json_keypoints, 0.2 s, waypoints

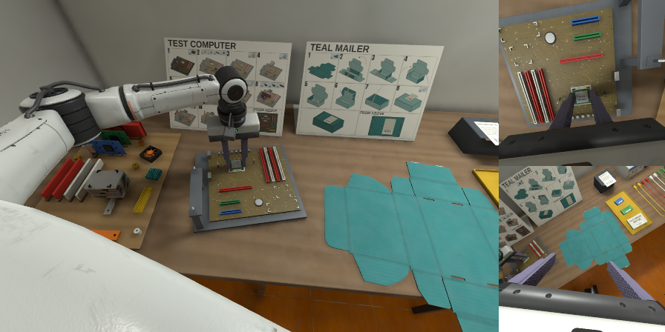R 369 -219 389, 42 3 -91, -34 -92 -19, 128. L 516 238 35, 1 0 -100, -52 85 0, 37. Base. Camera 140 30 530, 59 26 -77, 40 -92 0
{"right": {"points": [317.7, -222.4, 498.1, 393.7, -151.0, 403.3, 343.3, -287.4, 375.6]}, "left": {"points": [514.8, 237.9, 154.9, 501.6, 262.6, 34.8, 531.1, 214.3, 35.0]}, "base": [0.0, 0.0, 0.000]}

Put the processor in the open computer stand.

{"right": {"points": [318.3, -222.1, 498.0, 394.3, -150.7, 403.1, 343.8, -287.1, 375.6]}, "left": {"points": [514.9, 239.0, 151.9, 499.0, 265.7, 31.7, 532.4, 211.5, 32.1]}, "base": [-0.3, 0.0, 0.000]}
